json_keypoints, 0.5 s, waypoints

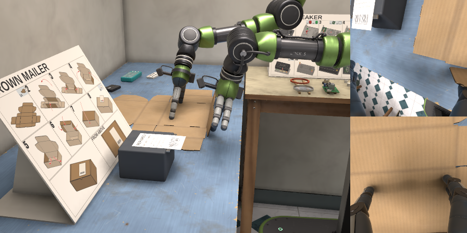R 570 -19 813, 18 -1 -98, -1 -100 1, 126, tips 0 -80 142, 12 76 145, -12 83 142. L 431 271 853, 24 42 -87, 8 -91 -42, 126, tips 0 102 128, 12 -101 129, -12 -101 129. Base. Camera 431 1221 1252, 10 -93 -35, -99 -11 -1
{"right": {"points": [548.2, -17.4, 931.1, 571.2, 54.5, 812.6, 569.2, -91.6, 813.6], "thumb": [0.0, -79.9, 142.4], "index": [11.5, 75.5, 145.1], "middle": [-11.5, 82.5, 142.2]}, "left": {"points": [401.8, 220.7, 958.0, 436.7, 205.3, 822.8, 425.6, 337.6, 883.8], "thumb": [0.0, 101.8, 127.6], "index": [11.5, -100.9, 129.5], "middle": [-11.5, -100.9, 129.5]}, "base": [0.0, 0.0, 0.000]}

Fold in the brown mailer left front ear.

{"right": {"points": [545.8, -17.3, 920.5, 567.3, 52.7, 800.6, 565.9, -93.3, 804.0], "thumb": [0.0, -74.8, 145.8], "index": [11.5, 71.5, 147.4], "middle": [-11.5, 72.9, 146.8]}, "left": {"points": [478.6, 208.0, 960.4, 495.3, 193.7, 821.6, 492.7, 325.5, 884.7], "thumb": [0.0, 103.5, 126.0], "index": [11.5, -102.4, 128.1], "middle": [-11.5, -102.4, 128.1]}, "base": [0.1, 0.0, 0.000]}
